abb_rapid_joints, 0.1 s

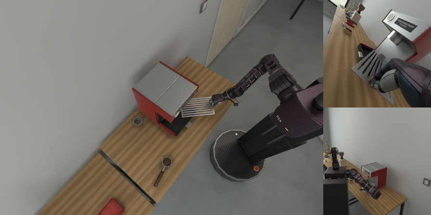R joints -54 44 11 130 -10 -38 63, 282 -333 949, 24 -5 -97, 94 -24 25, 0, tips 13 32 105, 18 43 106, 4 43 106, -10 43 103, -23 39 92. Torso joints 832. Base. Camera 764 95 2134, -10 -42 -90, -94 35 -6
MoveAbsJ [-53.8,44.0,11.3,129.8,-10.4,-37.6,63.3], vmax, fine, tool0;
g_MoveTo 0.0;
Set_thumb [12.5,31.8,104.6];
Set_index [18.1,42.9,105.7];
Set_middle [3.9,42.9,105.9];
Set_ring [-10.5,43.3,102.9];
Set_little [-23.2,39.4,92.0];
Set_torso [831.8];
Set_base [0.0,0.0,0.0];

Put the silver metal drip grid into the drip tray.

MoveAbsJ [-53.1,53.8,11.3,124.8,-4.3,-29.5,62.6], vmax, fine, tool0;
Set_thumb [19.5,75.3,73.1];
Set_index [15.0,15.8,89.9];
Set_middle [4.4,26.9,95.8];
Set_ring [-8.9,34.0,98.1];
Set_base [0.1,0.0,0.0];
